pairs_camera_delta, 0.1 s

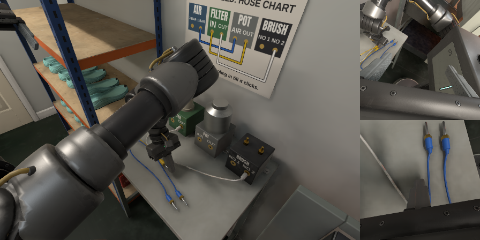R -32 178 704, 27 90 34, -76 42 -50, 0. L -411 -177 452, 64 76 -10, -53 34 -78, 110. Camera 631, 2 -75 -66

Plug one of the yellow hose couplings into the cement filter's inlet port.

R: position x=+0 y=+5 z=+4 | L: position x=+0 y=+0 z=+0
